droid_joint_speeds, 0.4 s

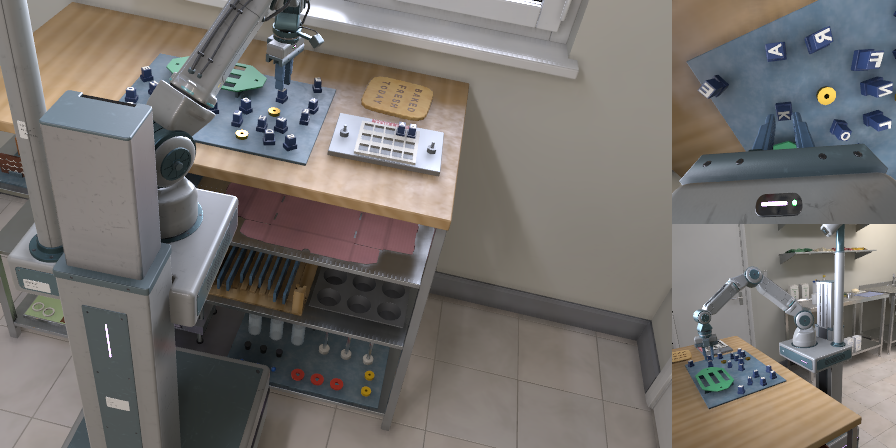R joints 33 43 32 89 -26 56 -66, 614 -119 62, -1 0 -100, -96 29 1, 25. Torso joints 499. Base. Camera -948 -419 971, 76 5 -65, 17 -98 11

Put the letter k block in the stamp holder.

[-0.02, 0.07, -0.04, 0.04, -0.05, -0.11, 0.00, 0.77, 0.000, 0.000, 0.000, 0.000]
